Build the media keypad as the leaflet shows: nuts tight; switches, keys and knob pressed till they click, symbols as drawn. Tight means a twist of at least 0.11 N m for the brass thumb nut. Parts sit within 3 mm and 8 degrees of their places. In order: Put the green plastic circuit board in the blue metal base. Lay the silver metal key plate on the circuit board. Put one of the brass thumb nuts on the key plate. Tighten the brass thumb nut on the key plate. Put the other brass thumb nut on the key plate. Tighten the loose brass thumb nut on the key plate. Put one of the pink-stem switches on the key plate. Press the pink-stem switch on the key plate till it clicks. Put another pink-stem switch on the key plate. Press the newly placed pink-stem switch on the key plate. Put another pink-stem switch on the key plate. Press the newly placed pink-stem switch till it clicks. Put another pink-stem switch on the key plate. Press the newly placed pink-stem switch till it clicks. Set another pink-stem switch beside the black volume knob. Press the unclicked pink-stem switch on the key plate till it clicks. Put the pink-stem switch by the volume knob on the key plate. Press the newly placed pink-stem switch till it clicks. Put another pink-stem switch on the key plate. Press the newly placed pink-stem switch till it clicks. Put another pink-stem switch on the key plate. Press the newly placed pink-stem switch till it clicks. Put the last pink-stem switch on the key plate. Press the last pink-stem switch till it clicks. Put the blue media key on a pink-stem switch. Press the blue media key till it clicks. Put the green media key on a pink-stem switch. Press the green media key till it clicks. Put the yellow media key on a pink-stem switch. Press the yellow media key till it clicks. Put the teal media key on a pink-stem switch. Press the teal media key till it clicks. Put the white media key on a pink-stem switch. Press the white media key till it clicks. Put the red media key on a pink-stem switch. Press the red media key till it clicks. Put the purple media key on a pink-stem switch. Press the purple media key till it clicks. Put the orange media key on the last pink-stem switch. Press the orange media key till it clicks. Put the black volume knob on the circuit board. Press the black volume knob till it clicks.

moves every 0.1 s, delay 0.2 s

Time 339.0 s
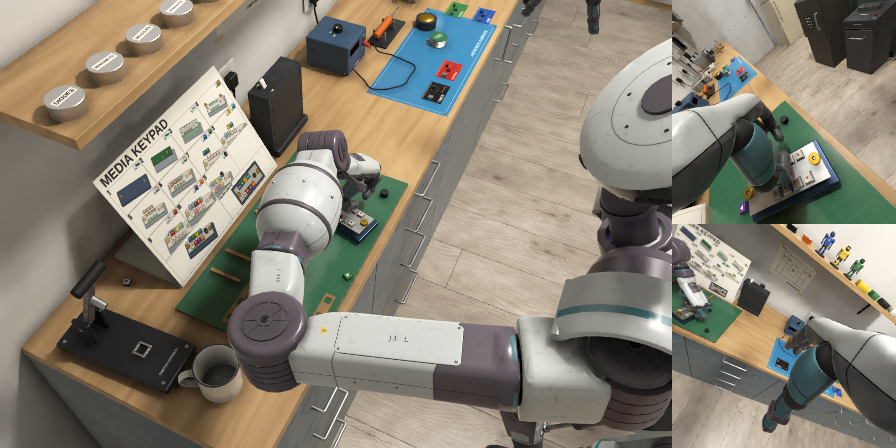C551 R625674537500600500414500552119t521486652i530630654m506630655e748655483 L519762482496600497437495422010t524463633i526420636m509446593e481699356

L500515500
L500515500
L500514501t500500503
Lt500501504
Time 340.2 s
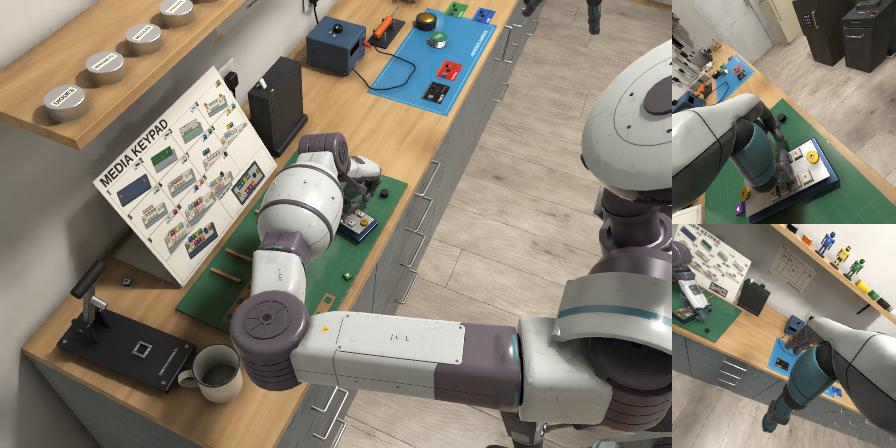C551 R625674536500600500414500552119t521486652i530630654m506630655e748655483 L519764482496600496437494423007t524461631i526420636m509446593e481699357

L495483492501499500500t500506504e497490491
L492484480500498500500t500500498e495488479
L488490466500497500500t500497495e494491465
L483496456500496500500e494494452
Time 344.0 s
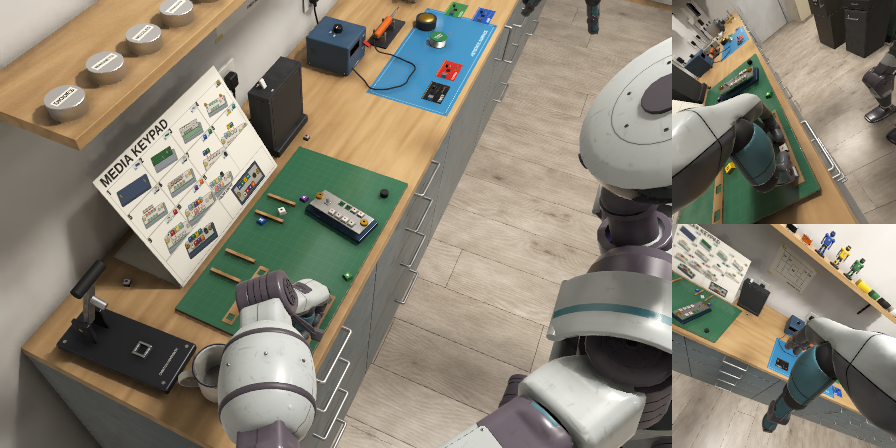C551 R625674537500600500414500552119t521486652i530630654m506630655e748655483 L491771403495600492454491412009t524463633i526421636m509446593e494695276

Lt500497500i501505500
Lt500497500i500505500
Lt500497500i500505500
Lt500496500i500501500
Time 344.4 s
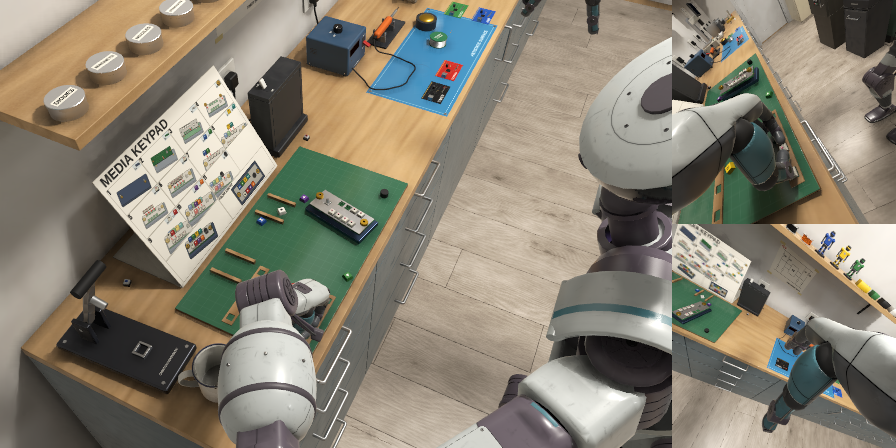C551 R625674537500600500414500552119t521486652i530630654m506630655e748655483 L491771403495600492454491412002t524459634i527428636m509446593e494695276

Lt500499499i500502499
Lt501497497i501504497m500500496
hold
L500496500t501496498i501506497
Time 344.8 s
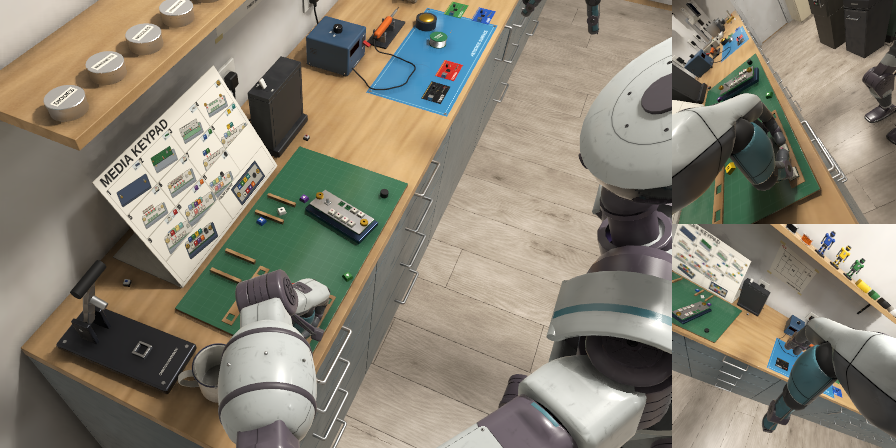C551 R625674537500600500414500552119t521486652i530630654m506630655e748655483 L491771403495600492454491412001t524458634i527428636m509446593e494695276

L500490499i501505498m500500496
L499481499m500500496
L500474501m500500496e499488499
L503470509m500500496e495487506
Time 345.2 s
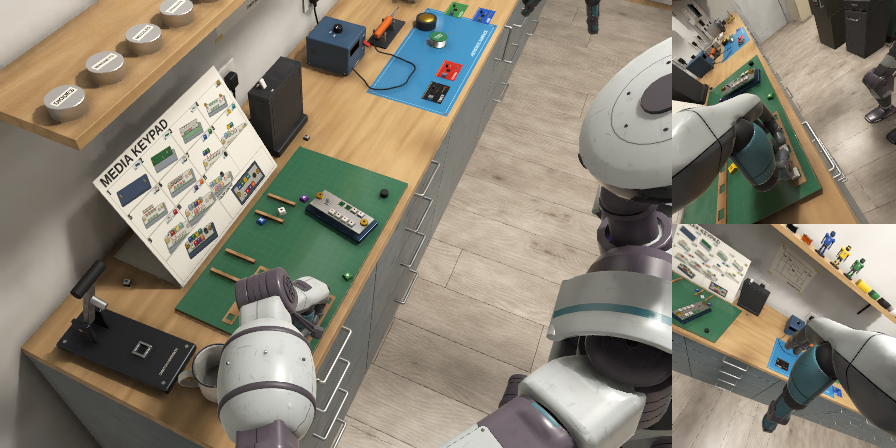C551 R625674537500600500414500551119t521486652i530630654m506630655e748655483 L491768403495600492454491412001t524459634i527429636m509446587e494695276

L505473519500501500500e490489517
L508484533500503500500m500499497
L511494545500504500500
L514500551500504500500
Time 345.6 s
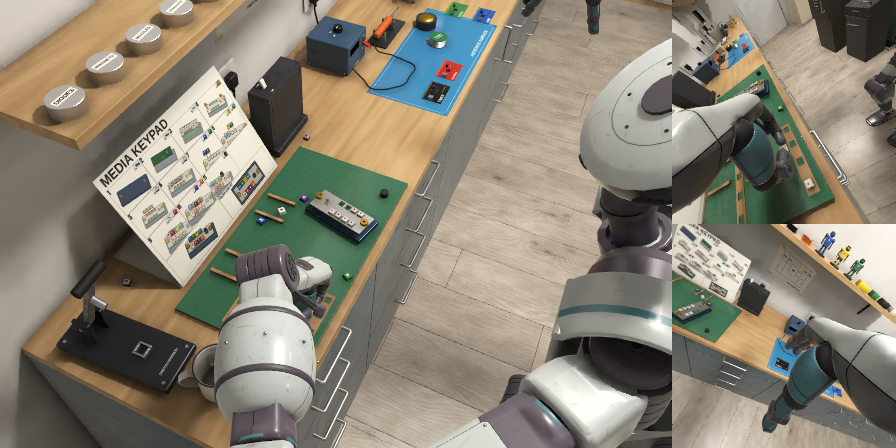C551 R625674536500600500414500552119t521486652i530630654m506630655e748655483 L492756408495600492453491412001t524459634i527429636m509446583e492690278

L514500551500503500500e482502551
L514500550500503500500e484499551
L514499550500504500500e487501551
L514500550501504500500e490504552
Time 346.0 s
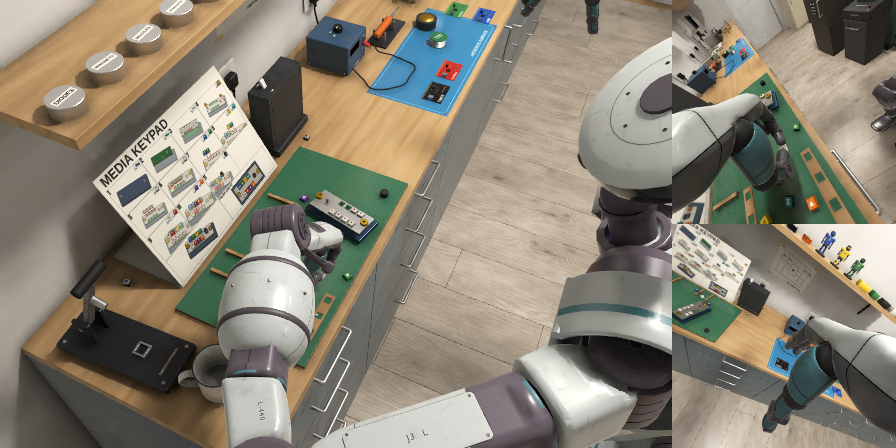C551 R624674537500600500414500552119t521486652i530630654m506630655e748655484 L498756429495600492449490415002t524459634i527429636m509445581e484691299

L513499550501504500500e493502551
L514501550501504500500e495503552
L514500551501504501500e498503553
L514501550501503501500e500503552
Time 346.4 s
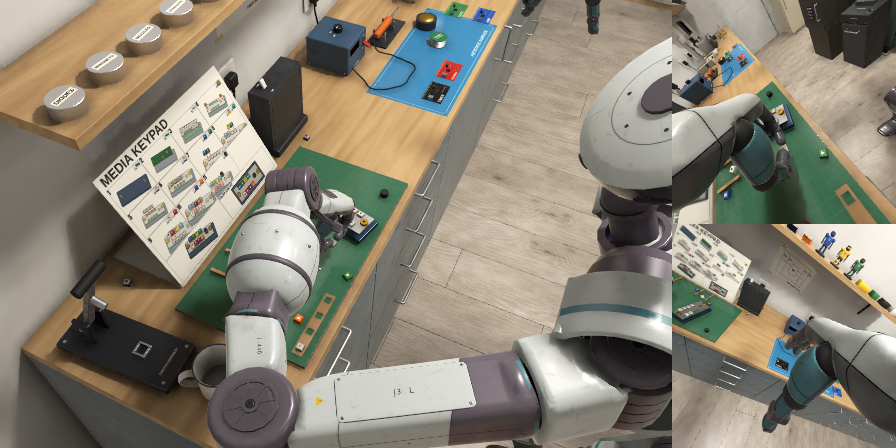C551 R625674537500600500414500552119t521486652i530630654m506630655e748654484 L504756451495600492443490418002t524459634i527429636m509445581e479692322

L514500549501503500500e502500550
L513504546501504500500
L511506541501503501500
L507511526501502501500
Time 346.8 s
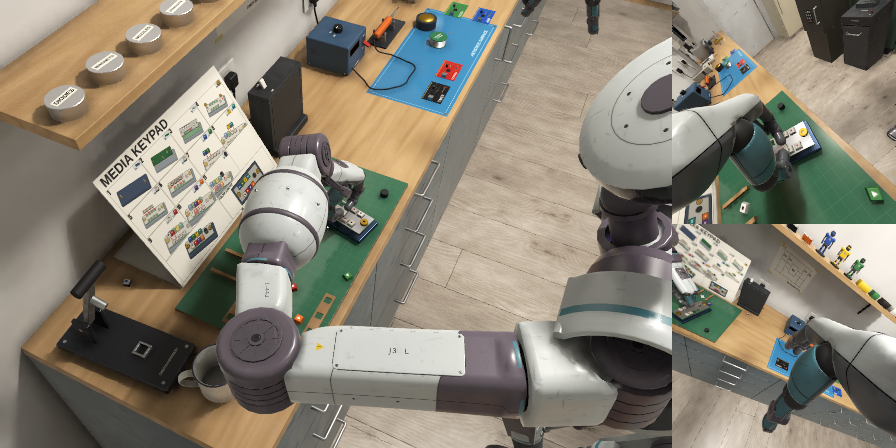C551 R625674537500600500414500552119t521486652i530630654m506630655e748655484 L510756473495600492439491421002t524459634i527429636m509445581e479693345

L503513510
L500509501
hold
hold
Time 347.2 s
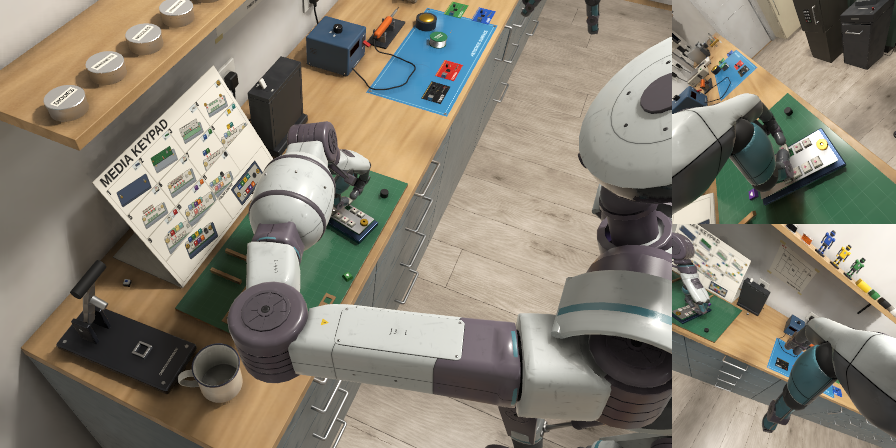C551 R625674537500600500414500551119t521486652i530630654m506630655e748655484 L512761483494600493437490423002t524459634i527429636m509445581e481696358

hold
hold
hold
hold
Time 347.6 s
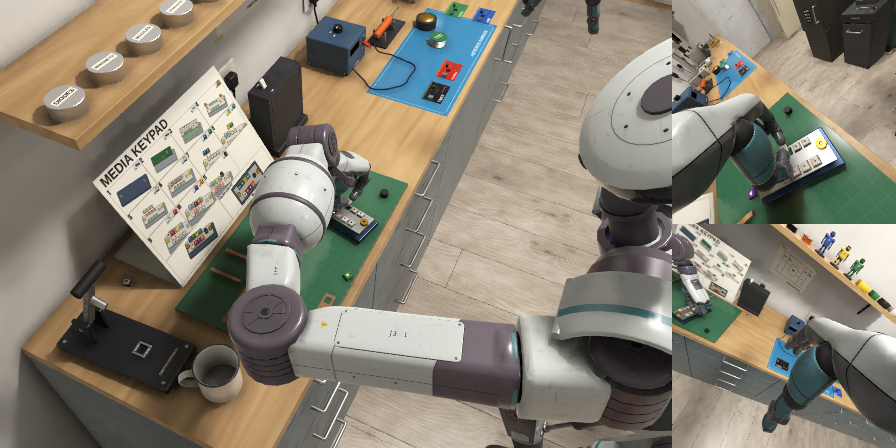C551 R625674537500600500414500552119t521486652i530630654m506630655e748655483 L512761482494600493437491423002t524459634i527429636m509445581e481696357

L500505499500499500500
L500509500500498500500
L500510500
L500507500
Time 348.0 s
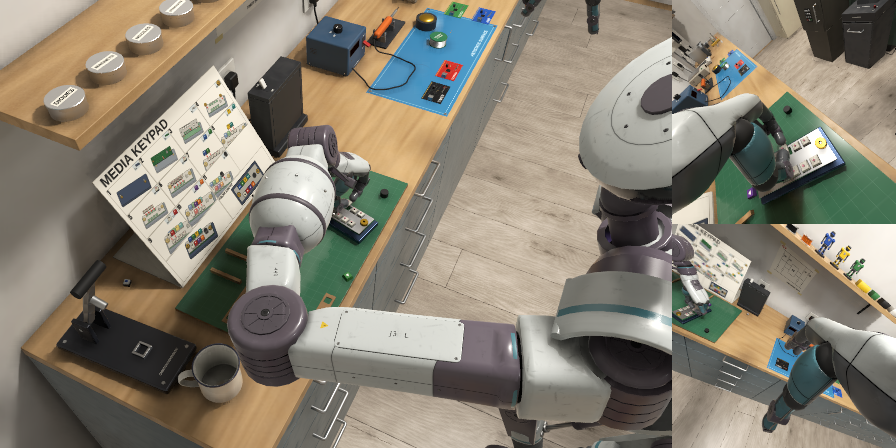C551 R625674537500600500414500552119t521486652i530630654m506630655e748655483 L512762482494600493438491422002t524459634i527429636m509445581e481697357

hold
L500501500
hold
hold
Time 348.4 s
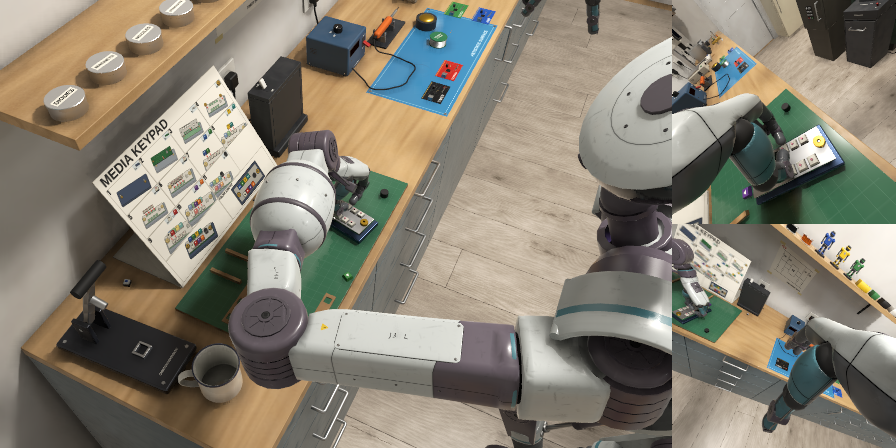C551 R625674537500600500414500552119t521486652i530630654m506630655e748655483 L512764482494600493438491422002t524459634i527429636m509445581e481699357

Lt500498499i500502499
Lt500499500i500501500
Lt500501500i500499500
hold
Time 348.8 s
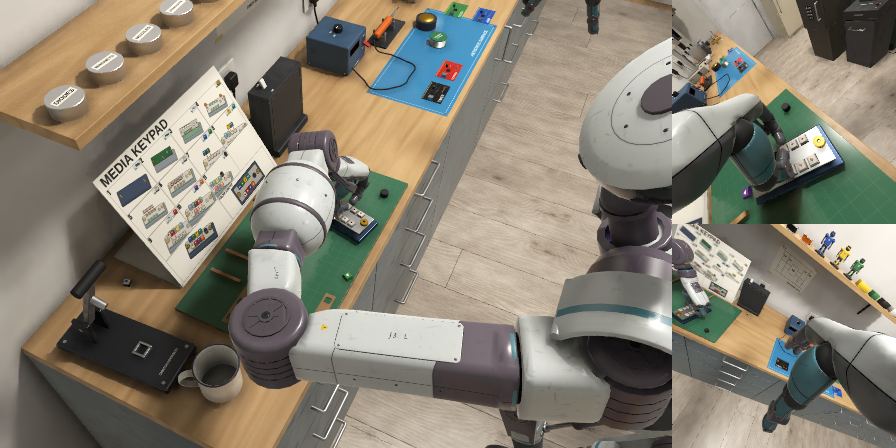C551 R625674537500600500414500552119t521486652i530630654m506630655e748655483 L512764482494600493438491422002t524459634i527429636m509445581e481699357

Lt500502500i500498500
Lt500503500i499494500m500501504
Lt500506500i499492500m500501507
Lt500504499i499493499m500501509
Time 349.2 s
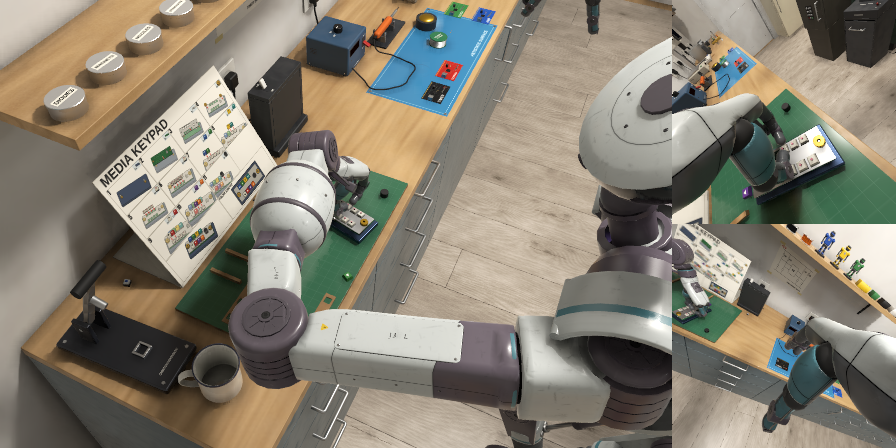C551 R625674537500600500414500552119t521486652i530630654m506630655e748655483 L512764482494600493438491422004t524460634i527428636m509445581e481699357

Lt500501500m500500507
Lt500499500
L500498500m500500502
L500493500e499493500
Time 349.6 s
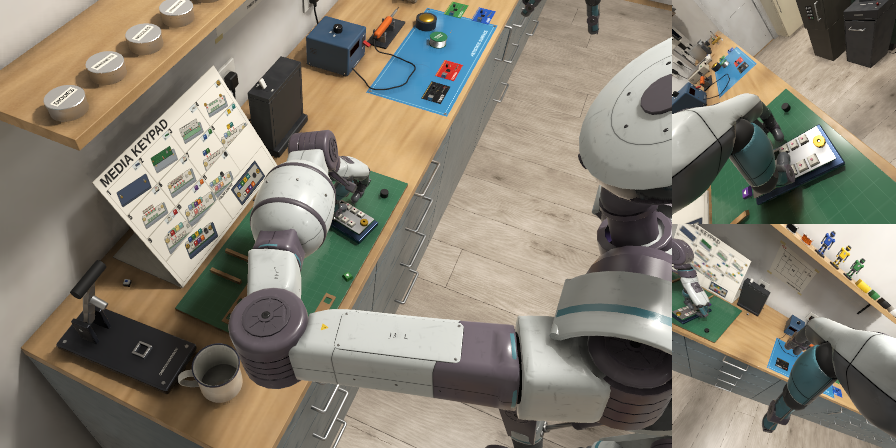C551 R625674537500600500414500552119t521486652i530630654m506630655e748655483 L512764482494600493438491422011t524464633i526420635m509446591e481699357

L503491503501501499500m500500501
L507493507502501498500
L508501508502501498500
L505507506502501498500
